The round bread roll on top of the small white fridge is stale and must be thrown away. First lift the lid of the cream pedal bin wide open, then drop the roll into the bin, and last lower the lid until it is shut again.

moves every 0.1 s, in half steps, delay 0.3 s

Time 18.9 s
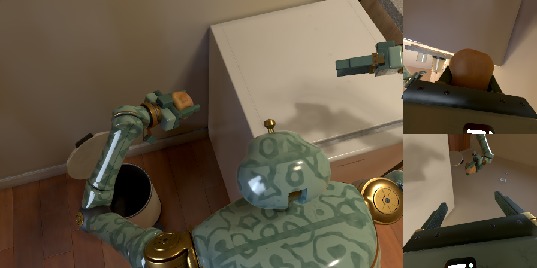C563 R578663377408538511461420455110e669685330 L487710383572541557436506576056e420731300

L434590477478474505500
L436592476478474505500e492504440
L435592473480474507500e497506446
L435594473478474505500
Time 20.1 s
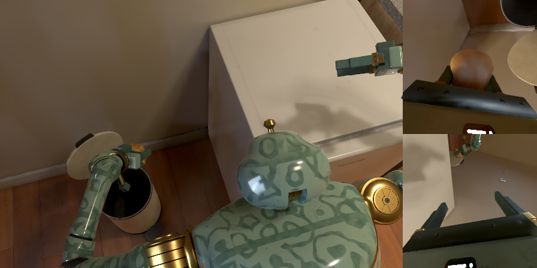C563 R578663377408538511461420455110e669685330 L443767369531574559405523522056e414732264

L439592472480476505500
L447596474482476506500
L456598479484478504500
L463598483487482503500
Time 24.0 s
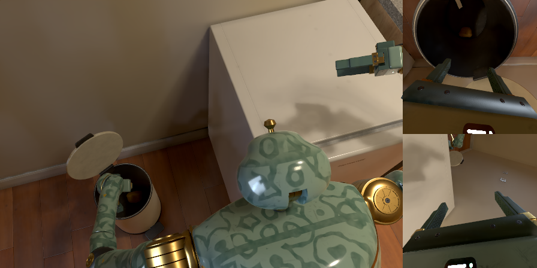C563 R578663377408538511461420455110e669685330 L410826356487595530401488496085e426747273

L487394517495530519500
L487392519495528519497
L484390521495528519500
L484390521497528520497
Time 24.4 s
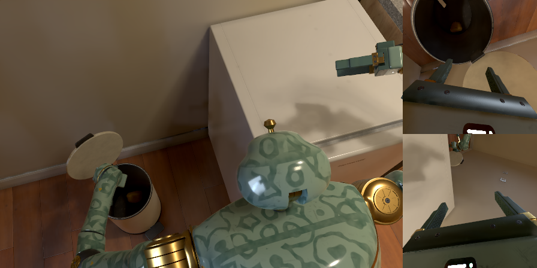C563 R578663377408538511461420455110e669685330 L408806358478593531406472519078e419739271

L485390519497528520500
L479402526495528521500
L470422538495528521500
L457456549498526518500
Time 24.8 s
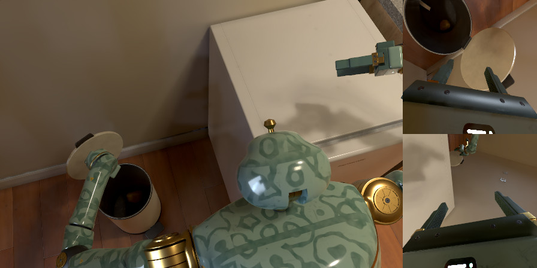C563 R578663377408538511461420455110e669685330 L405782363471590534418459539072e412730272

L449492557499522514500
L450520553499516512497
L463534542500510508497
L475542527501504504500
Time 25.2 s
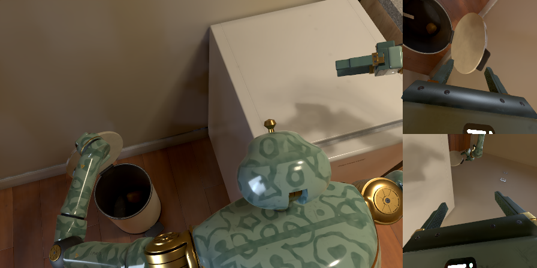C563 R578663377408538511461420455110e669685330 L399766369466586537433450555072e410725278

L484548515
L489550510
L492548506
L497536505
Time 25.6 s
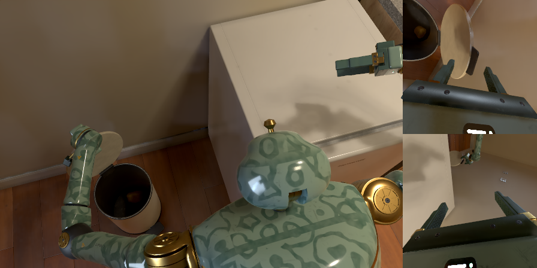C563 R578663377408538511461420455110e669685330 L389772380464585540443447563069e414728286

L498516501
hold
L500500498
hold
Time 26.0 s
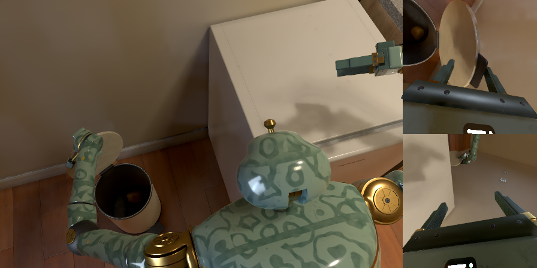C563 R578663377408538511461420455110e669685330 L388782382464584540443446562069e416732289

hold
L522494477500500502494
L542490455501502502486
L551490443
L554494441502500500493
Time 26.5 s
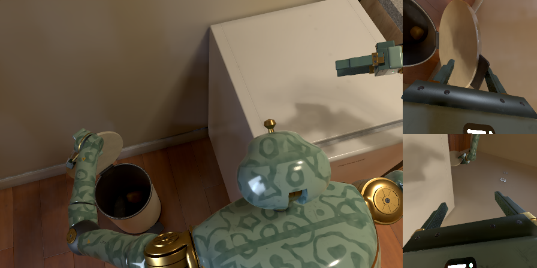C563 R578663377408538511461420455110e669685330 L387782382464584540443446562069e417732289

L554498441501500502500
L554502441501500502500
L554508441501500502500
L552514441503500503504
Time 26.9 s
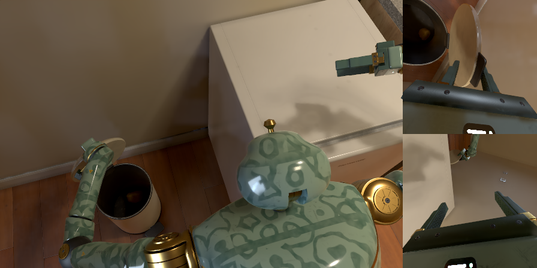C563 R578663377408538510461420455110e669685330 L398781371463583541445444562048e413731276

L549522444505500505500
L548532448507500506509
L543542451508500508500
L540548456510500509513
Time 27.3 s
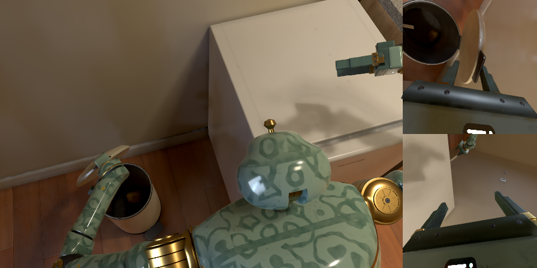C563 R578663377408538511461420455110e669685330 L409782358461581543446441560053e412728265

L536554462510500509500
L532560463508500508512
L527566468507500506500
L523570473505500505509
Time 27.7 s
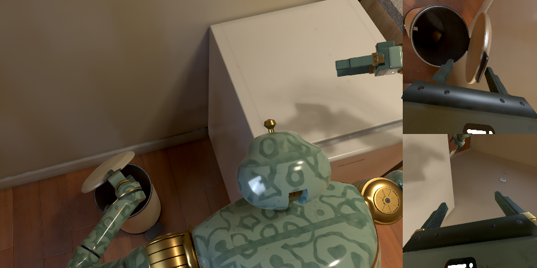C563 R578663377408538511461420455110e669685330 L419791348456576549449435556075e414731257

L520574478
L517574480500500500505
L512562484
L509550490500500500504
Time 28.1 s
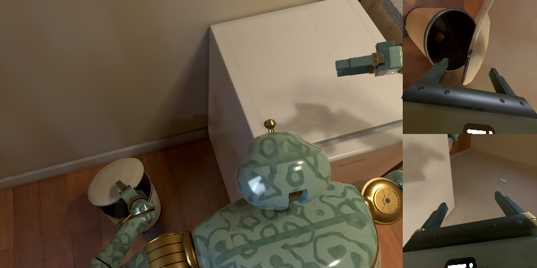C563 R578663377408538511461420455110e669685330 L424803342453571552452430553096e421739252

L506542493
L503540495500500500504
L501538496
L500536498
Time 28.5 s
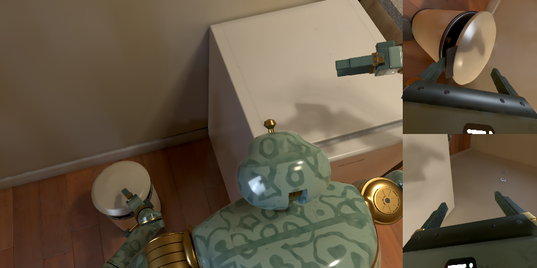C563 R578663377408538511461420455110e669685330 L428818338452570553453429552105e427745251

L498532500
L498528501
L498516501
hold
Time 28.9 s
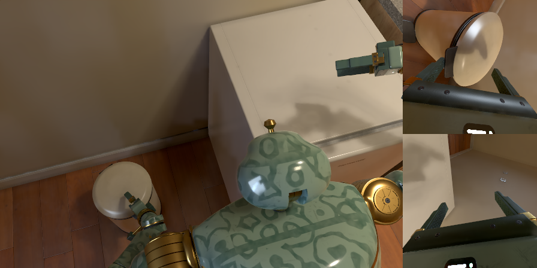C563 R578663377408538511461420455110e669685330 L429828337452570553453429552109e431749253

hold
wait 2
L500500498
hold
hold
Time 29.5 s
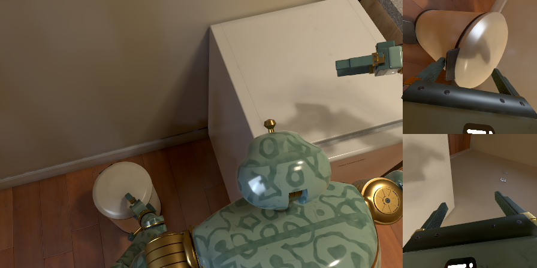C563 R578663377408538511461420455110e669685330 L428832337452570553453429552109e433751254

L500498498
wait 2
L516502485e500498494
L530502470
L529480468
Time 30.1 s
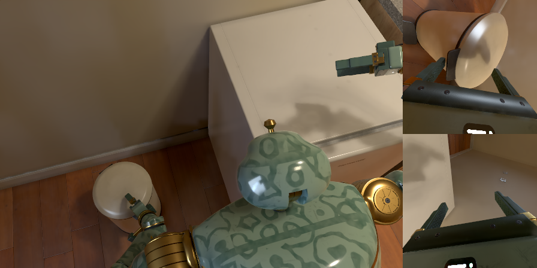C563 R578663377408538511461420455110e669685330 L428832337452570553453429552109e433751254

L522454477
L514430485
L509414490
L508408492
